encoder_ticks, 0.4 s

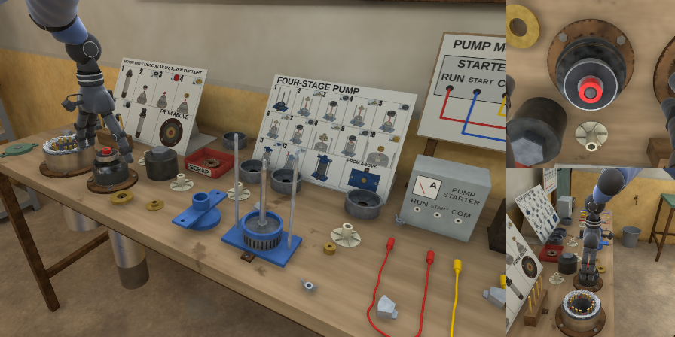R joints 124 2 -111 98 -66 31 81, 677 178 107, 0 -1 -100, -25 97 0, 152, tips 0 -90 177, 15 90 178, -15 90 178. Torso joints 479. Camera 407 -684 486, 62 63 -48, 72 -69 2
3458,2074,782,3166,1298,2398,2975,152,0,-90,177,15,90,178,-15,90,178,479

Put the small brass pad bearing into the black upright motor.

3479,2087,786,3173,1293,2417,2919,125,0,-75,177,15,69,178,-15,71,179,479
